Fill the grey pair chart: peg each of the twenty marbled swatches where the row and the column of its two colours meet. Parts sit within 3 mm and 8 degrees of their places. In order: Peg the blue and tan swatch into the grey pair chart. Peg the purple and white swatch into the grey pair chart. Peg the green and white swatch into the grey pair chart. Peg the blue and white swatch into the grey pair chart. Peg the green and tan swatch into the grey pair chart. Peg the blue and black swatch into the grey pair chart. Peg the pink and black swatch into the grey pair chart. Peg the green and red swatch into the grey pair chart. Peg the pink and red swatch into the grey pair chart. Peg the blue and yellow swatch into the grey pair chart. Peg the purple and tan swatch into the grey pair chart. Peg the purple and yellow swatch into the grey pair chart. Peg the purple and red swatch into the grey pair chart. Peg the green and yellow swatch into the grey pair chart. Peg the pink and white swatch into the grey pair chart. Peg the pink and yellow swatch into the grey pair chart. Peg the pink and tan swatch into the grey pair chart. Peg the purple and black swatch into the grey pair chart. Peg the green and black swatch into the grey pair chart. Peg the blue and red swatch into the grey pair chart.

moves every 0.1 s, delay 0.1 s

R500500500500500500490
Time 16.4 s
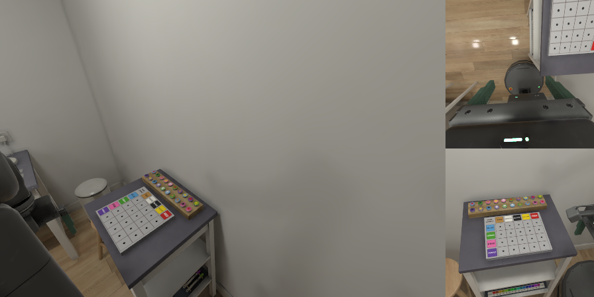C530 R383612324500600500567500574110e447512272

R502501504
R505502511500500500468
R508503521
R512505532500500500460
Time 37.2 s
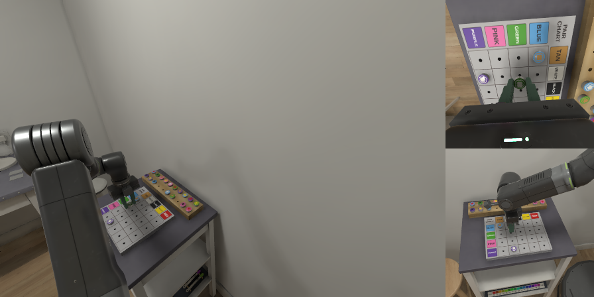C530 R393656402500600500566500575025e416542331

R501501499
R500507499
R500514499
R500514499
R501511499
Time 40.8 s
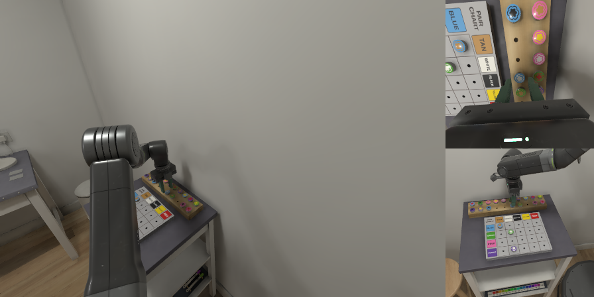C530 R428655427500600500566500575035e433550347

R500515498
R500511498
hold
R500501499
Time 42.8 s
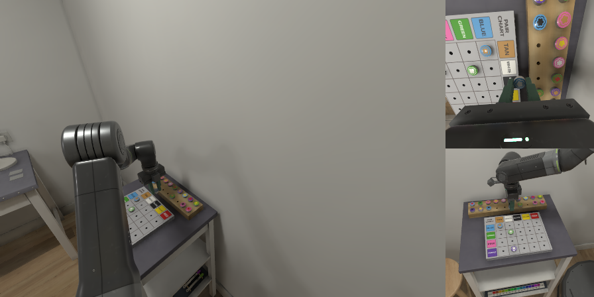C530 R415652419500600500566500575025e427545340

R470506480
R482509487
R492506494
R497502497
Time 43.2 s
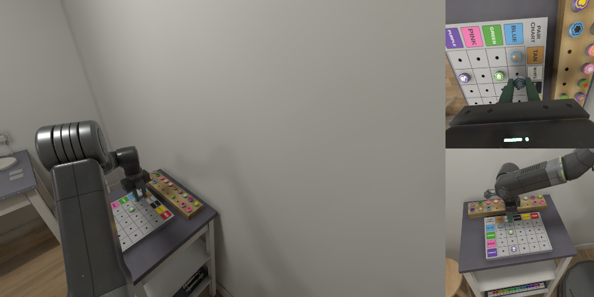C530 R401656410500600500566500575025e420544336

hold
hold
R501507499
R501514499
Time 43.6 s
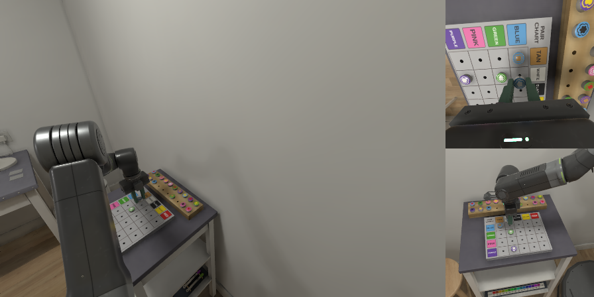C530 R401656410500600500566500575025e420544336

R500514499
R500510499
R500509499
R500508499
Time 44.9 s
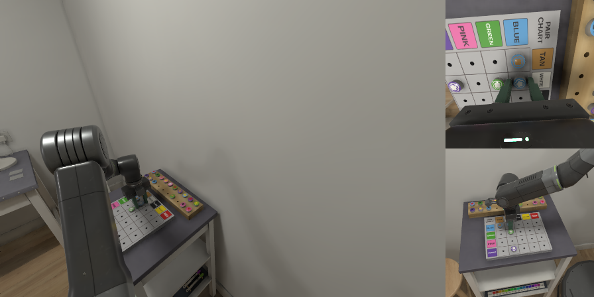C530 R401664410500600500566500575035e419548339

R501483499
R508477501
R517477504
R529484508
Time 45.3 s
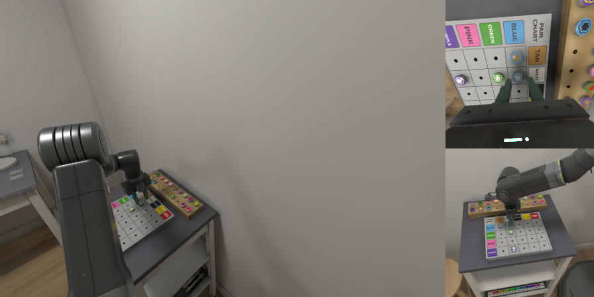C530 R405656411500600500566500575035e422544337

R538492511
R543497511
R544499511
R542500511
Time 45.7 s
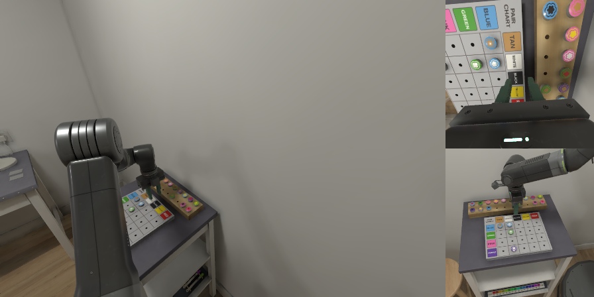C530 R422654416500600500566500575035e431543339

R539500511
R530501508
R520503505
R510502502
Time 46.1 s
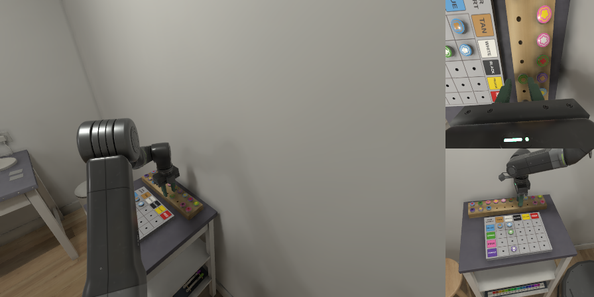C530 R434655419500600500566501575035e436544342

hold
hold
hold
R500507499
R500514499
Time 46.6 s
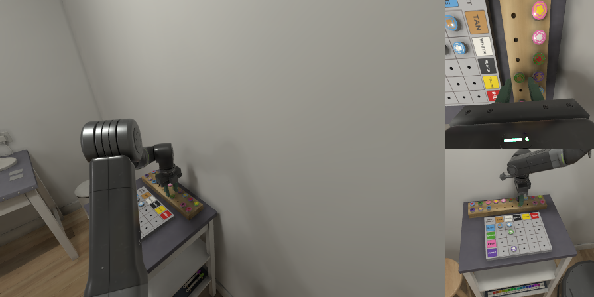C530 R436655420500600500566500575035e437545343

R500515498
R500511498
R500505499
R500501499
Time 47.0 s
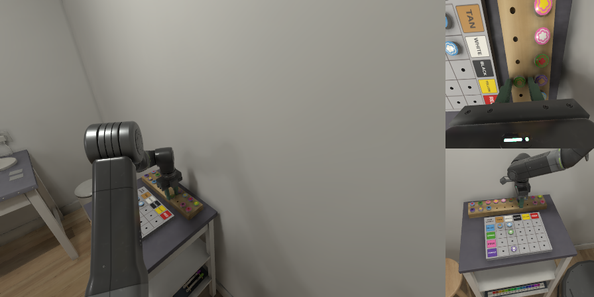C530 R436661420500600500566500575035e437548345

hold
R500499498500500500465
hold
R500499499
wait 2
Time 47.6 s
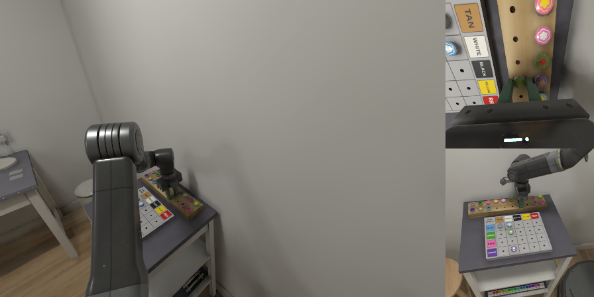C530 R436662420500600500566500575025e437548345

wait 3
R500490499
R498481498
R489477496
R476480494
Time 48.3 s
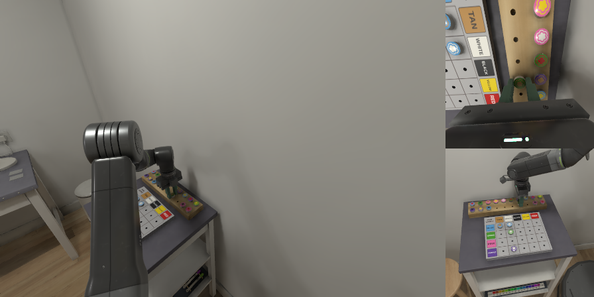C530 R436658420500600500566500575025e437546344

R463487491
R455494489
R451498488
R450499489
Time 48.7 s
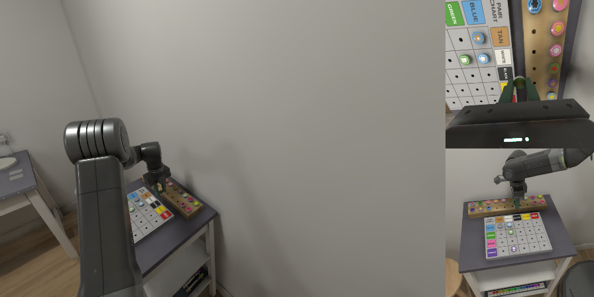C530 R421652417500600500566500575025e430543339

R450499488
R451499488
R452500488
R455502489
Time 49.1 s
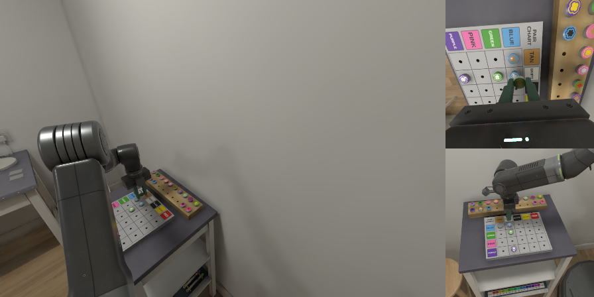C530 R397652412500600500566500575025e417545336

R467506492
R480508495
R492506497
R498502498
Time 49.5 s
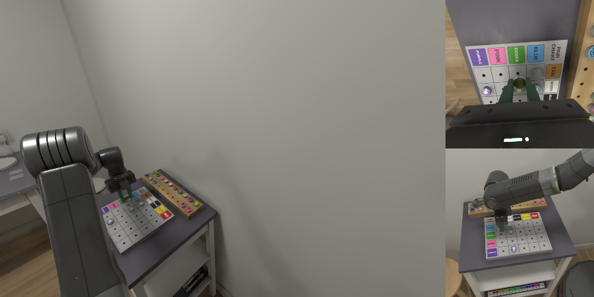C530 R385655409500600500566500575025e412548335

hold
hold
R500507499
R500514499
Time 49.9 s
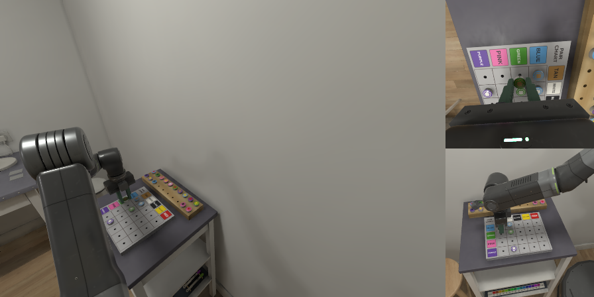C530 R385656409500600500566500575025e412548335

R500515499
R501510499
R501508499
R500508499
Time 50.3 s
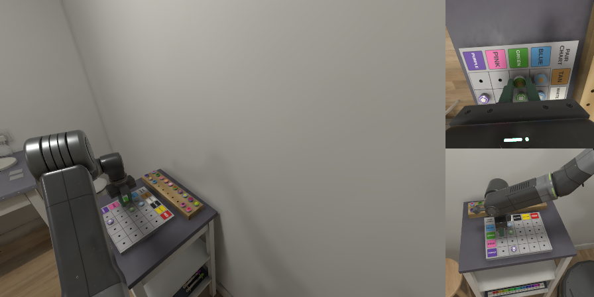C530 R385662409500600500566500575025e411550337

R500505499
hold
R500499499
hold
R500499499500500500510
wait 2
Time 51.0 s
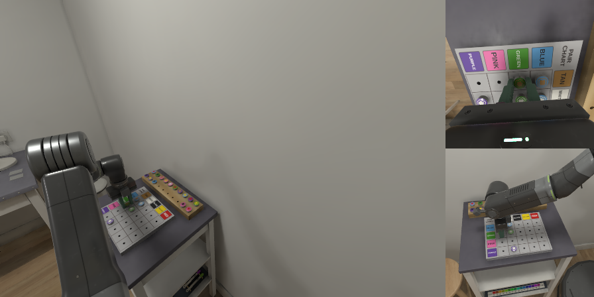C530 R385664409500600500566500575025e410552338

hold
hold
hold
R500498499
R500491499
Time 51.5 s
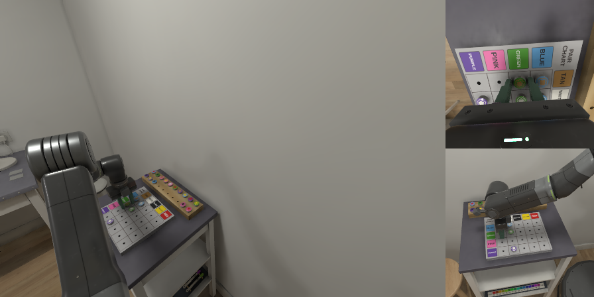C530 R385664409500600500566500575035e410552338

R501483501
R506477509
R511477519
R517484532
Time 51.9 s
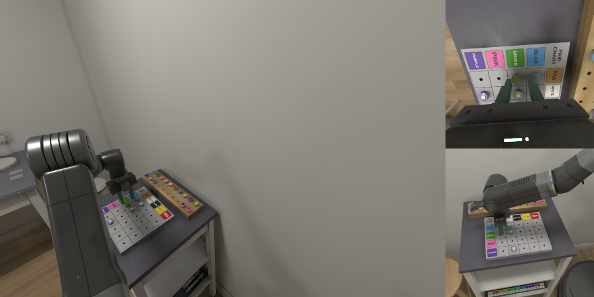C530 R386657412500600500566500575035e412550337

R522493542
R524499546
R524500546
R524500544
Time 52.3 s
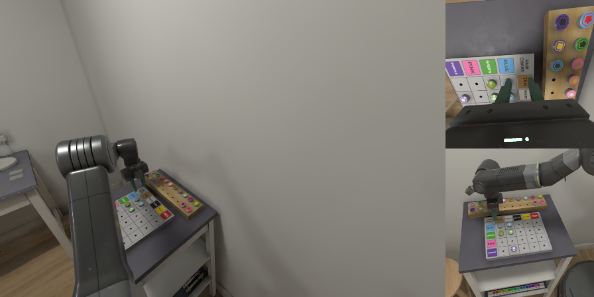C530 R395654430500600499566501575035e416557346

R523500541
R517501532
R511503521
R505502509
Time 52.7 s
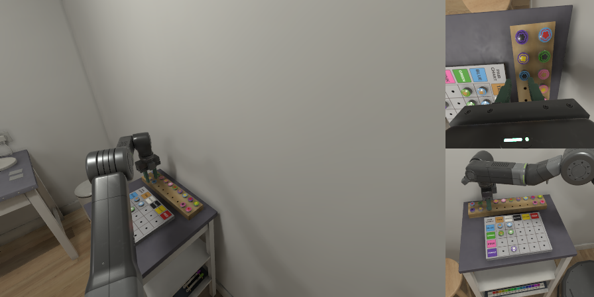C530 R404655447500600499566501575035e420574358

R502500502
hold
hold
R500507499
R499514499
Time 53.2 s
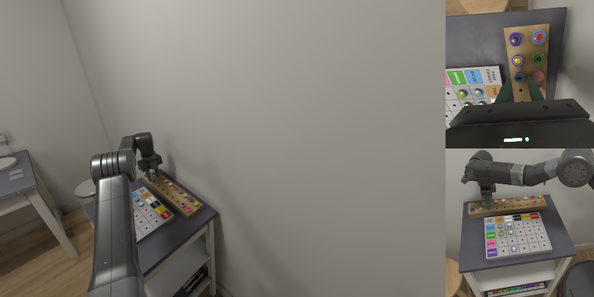C530 R405655448500600499566500575035e421575359

R500515498
R500511498
hold
R500501499
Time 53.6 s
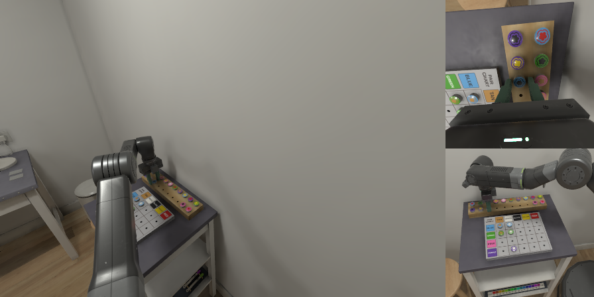C530 R405661448500600500566500575035e420577360

hold
R500499499501500500465
hold
R500499499500500500500
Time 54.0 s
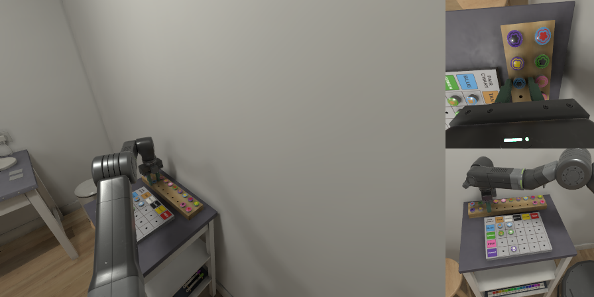C530 R405662448500600500566500575035e420577360

hold
hold
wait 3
R500490498
R500481496
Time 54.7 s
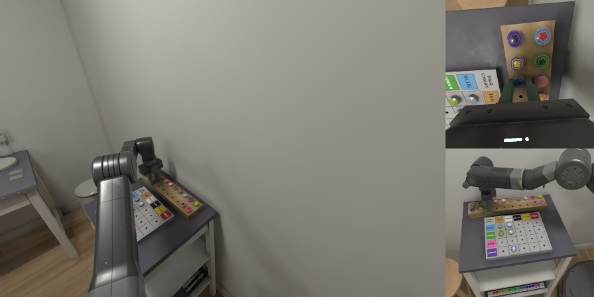C530 R405662448500600500566500575025e420577360

R501476485
R503479472
R504485458
R505494447
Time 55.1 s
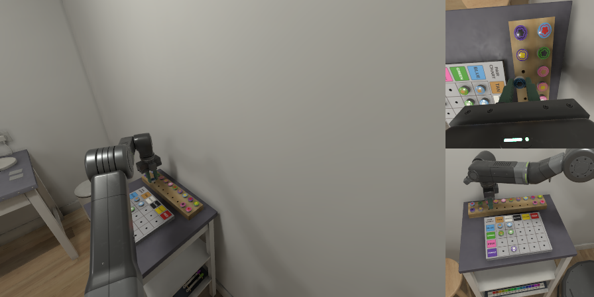C530 R405654442500600500566500575025e421567355

R506498443
R507499443
R506500444
R505502448
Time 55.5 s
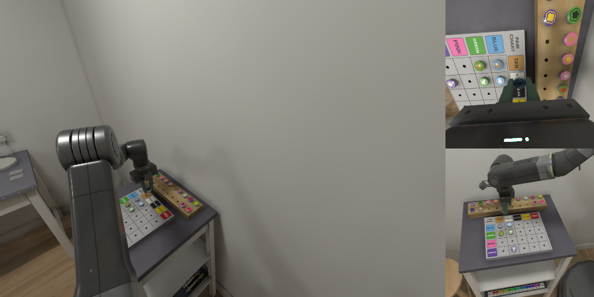C530 R408652416500600500566500575025e424543337

R504506461
R502509476
R501506489
hold
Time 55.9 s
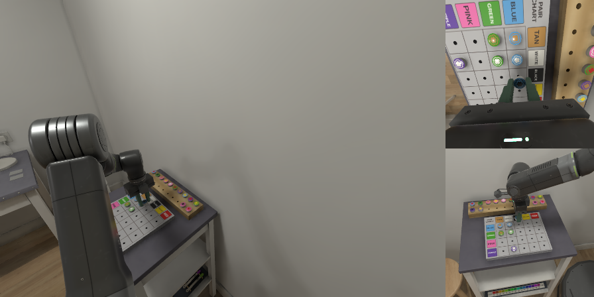C530 R409655403500600500566500575025e424539332

hold
hold
R501507499
R501515498
R500515499
